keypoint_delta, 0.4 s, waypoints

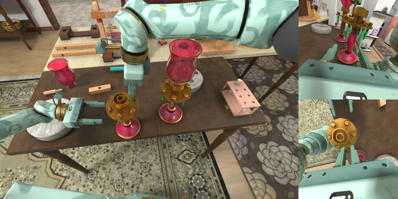R -57 355 309, -14 99 -2, -7 1 100, 16. L -191 489 299, 99 11 5, 5 0 -100, 66. Base. Camera 600, 0 80 60, 100 0 0

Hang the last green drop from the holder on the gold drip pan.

R501545499498500517501500485 L500500500 B500500500
